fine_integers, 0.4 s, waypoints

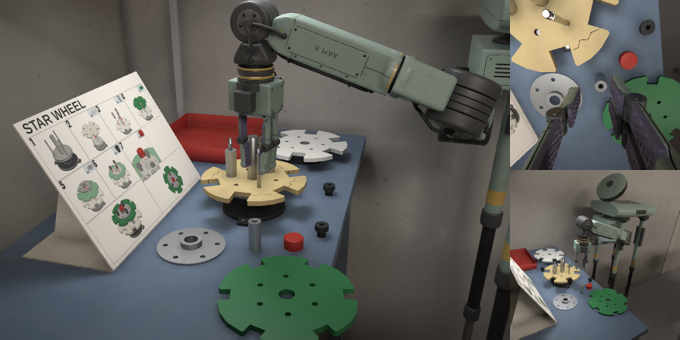R 613 364 1032, 0 0 -100, -97 26 0, 34. Base. Camera 371 1198 1380, 26 -88 -39, -96 -28 -1
61345,36376,103216,-19054,24905,-1,3353,0,0,0

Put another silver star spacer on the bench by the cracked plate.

62866,23873,105731,-19079,24926,10,3353,2,0,0
